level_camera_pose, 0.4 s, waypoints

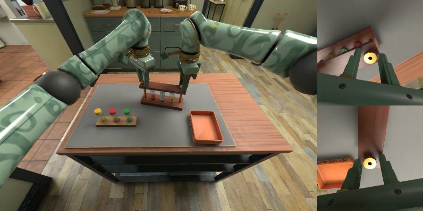R 104 318 397, 0 100 0, -8 0 100, 34. L -67 318 434, 0 100 0, -65 0 76, 34. Camera 1233, 0 75 67, 100 0 0
R526580349500600500492500600034 L483579358500600500435500576034

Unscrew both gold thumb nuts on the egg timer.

R526579349500600500542500591034 L483580358500600500480500598034
